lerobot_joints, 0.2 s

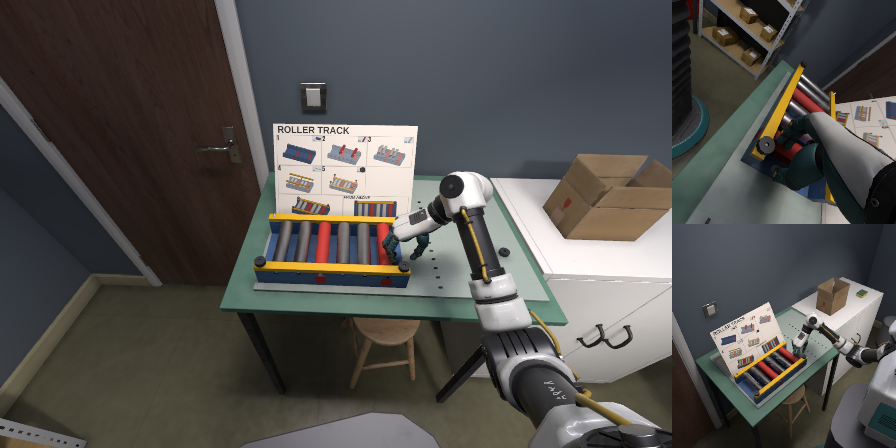R joints 26 27 96 65 -105 -58, 474 -277 96, 0 0 -100, 25 97 0, 33, tips 15 23 125, 24 71 126, 6 70 125, -10 40 66, -21 39 60. Torso joints 448. Base. Camera 72 -21 653, 69 -14 -71, -20 -98 0
{"j1.pos": 26.3, "j2.pos": 27.0, "j3.pos": 95.7, "j4.pos": 65.2, "j5.pos": -105.3, "j6.pos": -57.6, "grip.pos": 34, "thumb_x.pos": 15.0, "thumb_y.pos": 22.8, "thumb_z.pos": 124.6, "index_x.pos": 24.0, "index_y.pos": 71.5, "index_z.pos": 125.7, "middle_x.pos": 6.2, "middle_y.pos": 69.6, "middle_z.pos": 125.0, "ring_x.pos": -9.8, "ring_y.pos": 40.4, "ring_z.pos": 65.9, "little_x.pos": -21.0, "little_y.pos": 39.1, "little_z.pos": 59.8, "t1.pos": 448.0, "forward.pos": 0.0, "left.pos": 0.0, "turn_left.pos": 0.0}

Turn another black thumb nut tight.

{"j1.pos": 22.5, "j2.pos": 26.2, "j3.pos": 102.7, "j4.pos": 64.7, "j5.pos": -105.3, "j6.pos": -53.7, "grip.pos": 33, "thumb_x.pos": 14.8, "thumb_y.pos": 22.9, "thumb_z.pos": 124.6, "index_x.pos": 23.0, "index_y.pos": 69.8, "index_z.pos": 125.3, "middle_x.pos": 6.3, "middle_y.pos": 70.8, "middle_z.pos": 126.0, "ring_x.pos": -9.9, "ring_y.pos": 39.9, "ring_z.pos": 66.3, "little_x.pos": -21.6, "little_y.pos": 39.1, "little_z.pos": 59.4, "t1.pos": 448.0, "forward.pos": 0.3, "left.pos": -0.2, "turn_left.pos": 0.0}
